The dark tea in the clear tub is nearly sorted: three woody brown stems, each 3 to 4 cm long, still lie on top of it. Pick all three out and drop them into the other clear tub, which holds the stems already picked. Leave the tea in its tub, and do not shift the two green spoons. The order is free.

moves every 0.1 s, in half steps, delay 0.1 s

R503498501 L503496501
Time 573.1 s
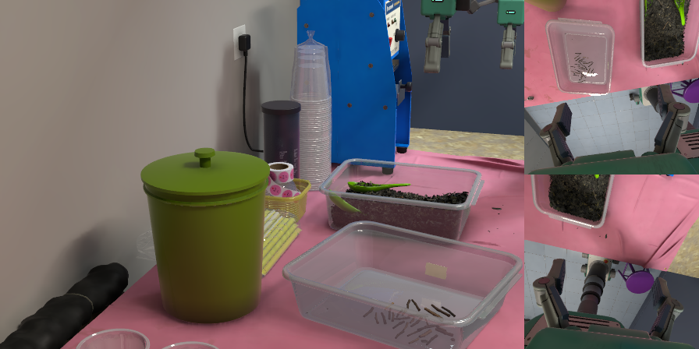C519 R627583658500600500533500594116e695504705 L571566571500600500533500594116e633519513

B505500500
B518500500
B531500500
B535500500
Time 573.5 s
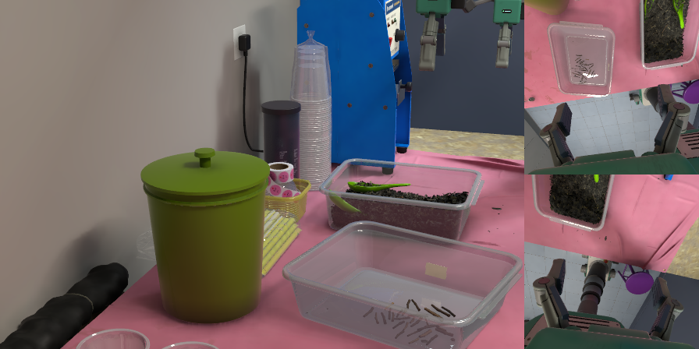C519 R623583660500600500533500594116e691504706 L567565572500600500533500594116e630519515

B529500500
L509494500 B515500500
hold
hold
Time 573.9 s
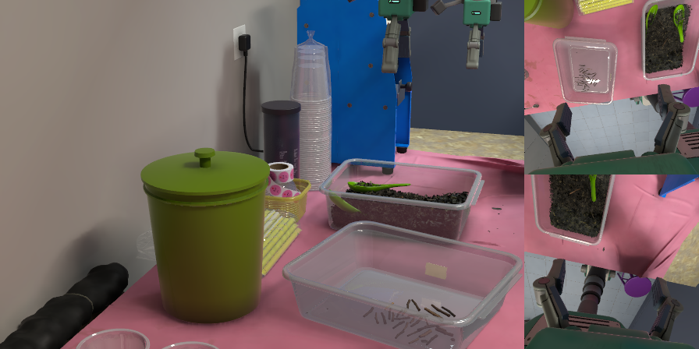C519 R612584664501600500533500594116e680504710 L556566576501600500533500594116e619519518

hold
hold
hold
hold
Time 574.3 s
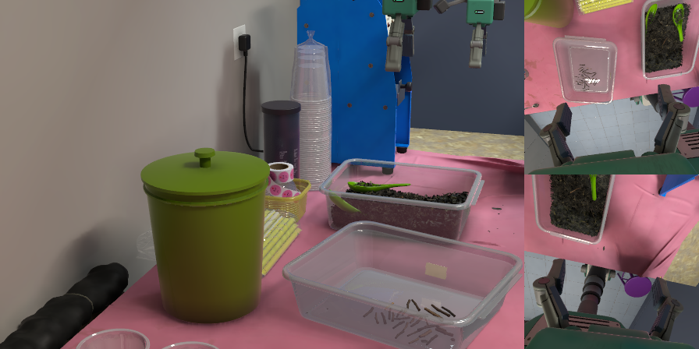C519 R613583663500600500533500594116e680504709 L556566576500600500533500594116e619519518

hold
hold
hold
R510498511 L501516515500510500460
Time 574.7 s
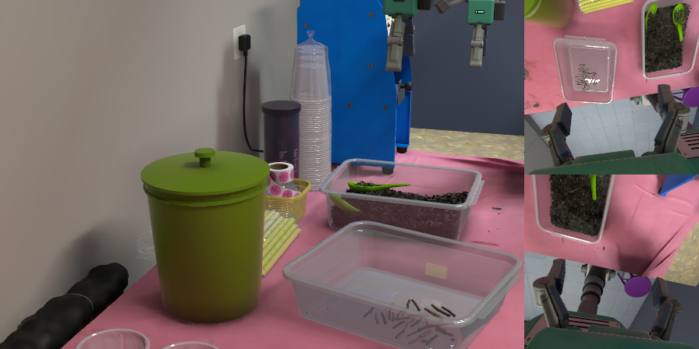C519 R613583663500600500533500594116e680504709 L557566576500600500533500594116e619519518

R519498520 L498536532500522500460
R522498525 L497554547500526500460
R522496527 L494564555500524500500
R522496525 L493570557501524502460
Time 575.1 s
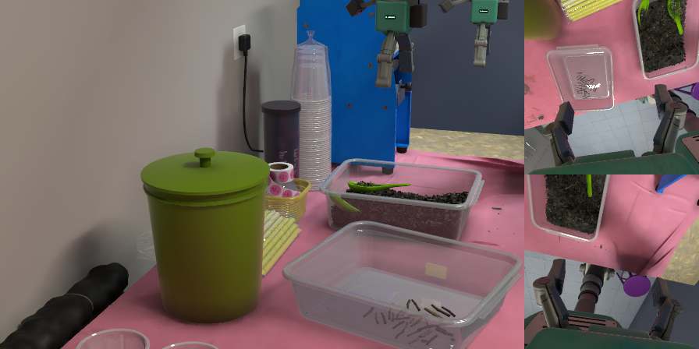C519 R616583667500600500533500594116e683503712 L556576583501600500547500588101e615521521

R521496523 L493570557501526502460e461528533
R521498523 L495568556501526502460e460530536
R521498523 L495570556501524502460e460530540
R521496523 L493570557501524502460
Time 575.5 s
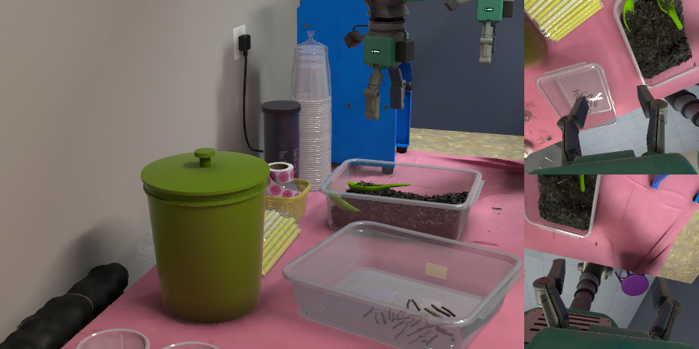C519 R620583672500600500533500594116e688503716 L553592596500600500563500577069e608526529

R522498522 L493570557500524500460
R521498523 L492568555500524500481
R521498523 L494568555503526501500
R521496523 L496560549503526501500
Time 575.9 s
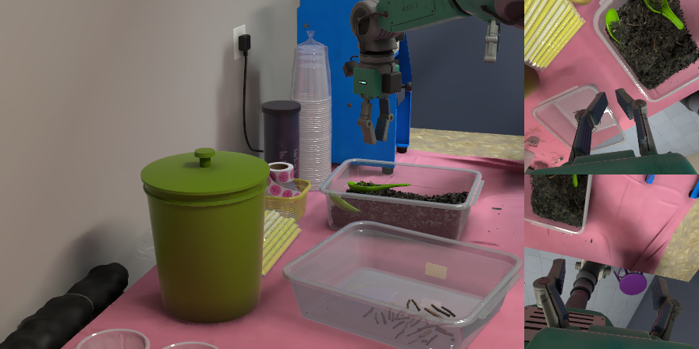C519 R624583677500600500533500594116e692502720 L551608608501600499577500564016e600532540

R522498520e511504521 L497548539501522502500e475536535
R513498513 L498524523501514502500
R507498505 L499506507
hold
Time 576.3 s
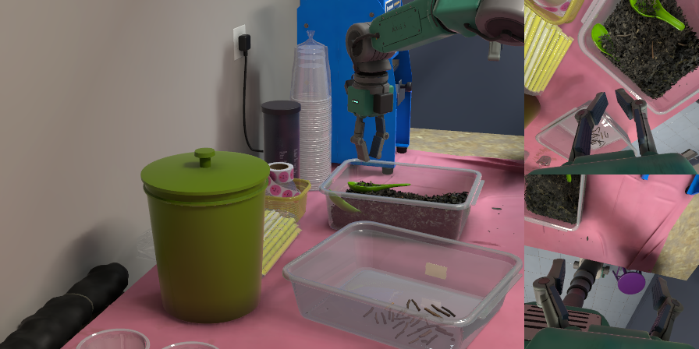C519 R627583681500600500533500594116e696502724 L550617615500600500585500553016e595538547

L504496498
hold
hold
R503496501 L504496500
R503494501 L504494500
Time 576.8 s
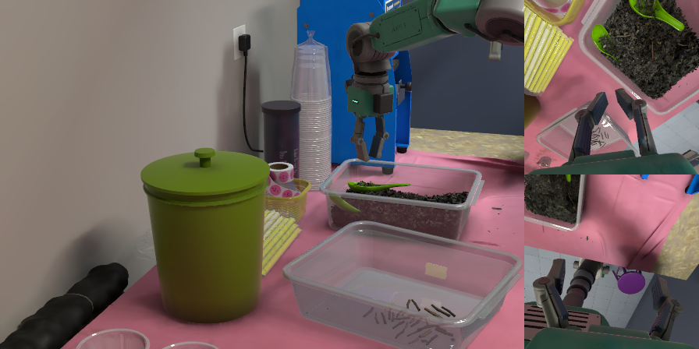C519 R628583681500600500533500594116e696502724 L550617615500600500585500553016e595538547

hold
hold
hold
L521512519504504503500
R504498500 L540530540507506505500
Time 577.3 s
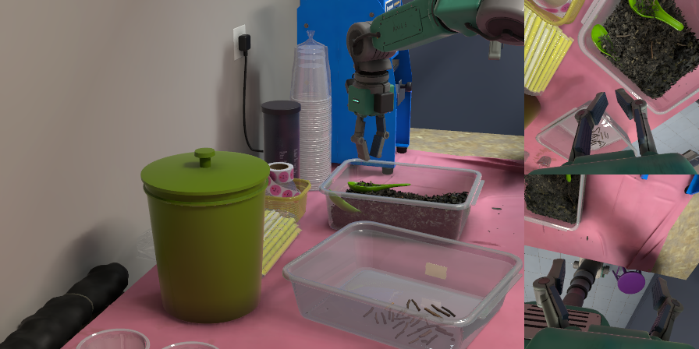C519 R628583681500600500533500594116e696502724 L550617615500600500585500553016e595538547

L550540551509508504500
L553542556509508504500e492512524
L554546558509508504500e491514531
L553544556509510504500e493512535
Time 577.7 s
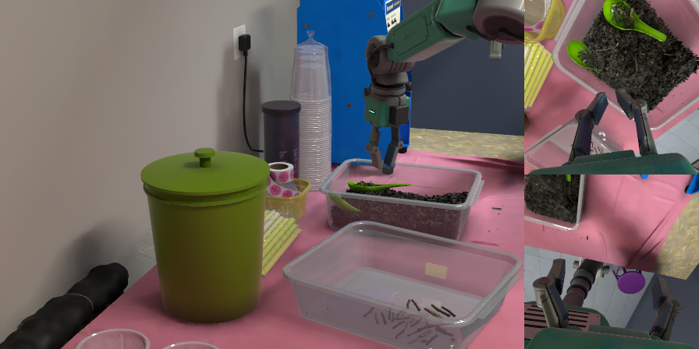C519 R628583681500600500533500594116e696502724 L560626625497600506588500548016e595538551

L546536546510510506500e496510527
L535524534510508506500
L520512517
hold
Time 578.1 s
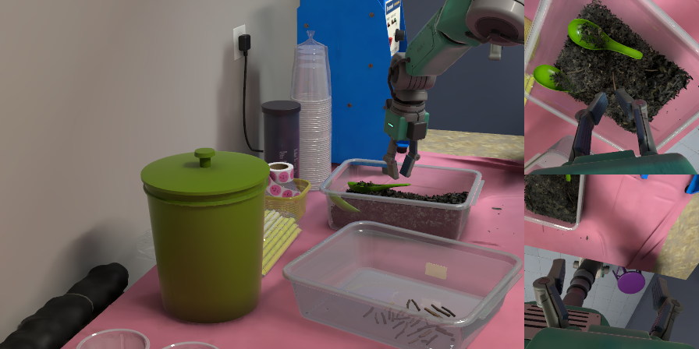C519 R628583681500600500533500594116e696502724 L569634636493599513591501542016e594540557

L502498499502500499500
hold
L502500499
L498520501497502499500
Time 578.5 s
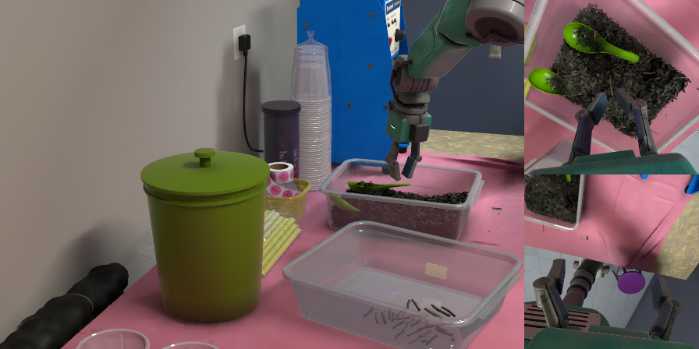C519 R628583681500600500533500594116e696502724 L570635636493599514591500542016e594540557

L496542504496504500500
L496546504497506499500
L497540504496506497500
L501528502495504498500
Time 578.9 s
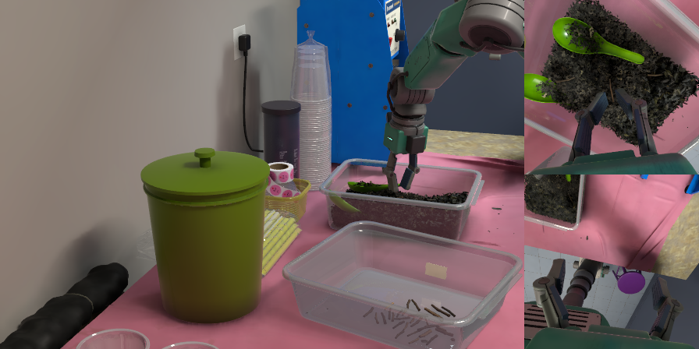C519 R628583681500600500533500594116e696502724 L569643637495599512592500539016e592544561

L501516502496504500500
L502506499
hold
hold
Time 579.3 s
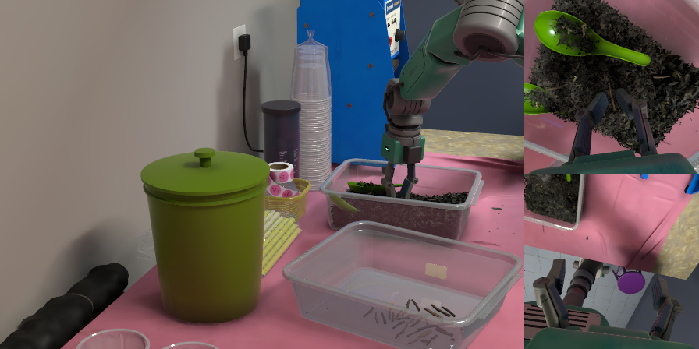C519 R628583681500600500533500594116e696502724 L569647638496599509593500536016e591547564

hold
hold
hold
hold
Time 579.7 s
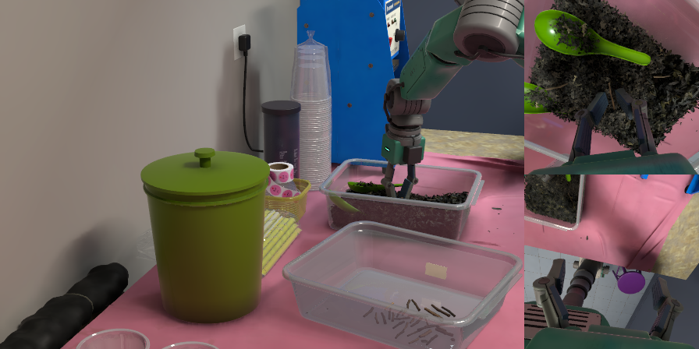C519 R628583681500600500533500594116e696502724 L569647638496599510593500537016e591547564

hold
hold
hold
hold
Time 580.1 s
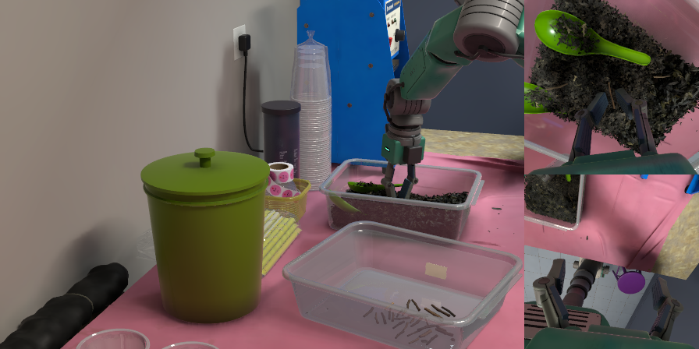C519 R628583681500600500533500594116e696502724 L569647638496599510593500537016e591547564

hold
hold
hold
hold
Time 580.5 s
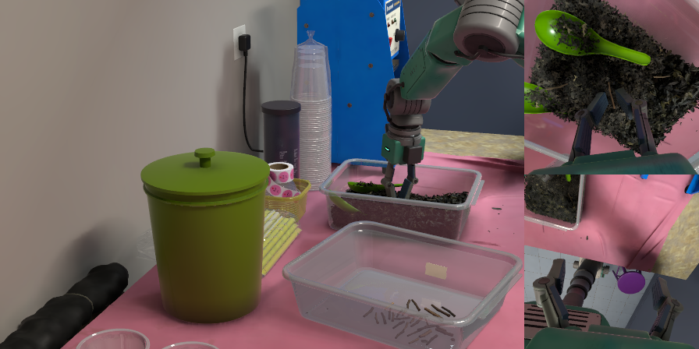C519 R628583681500600500533500594116e696502724 L569647638496599510593500537016e591547564

hold
hold
L502496499500500500484
hold
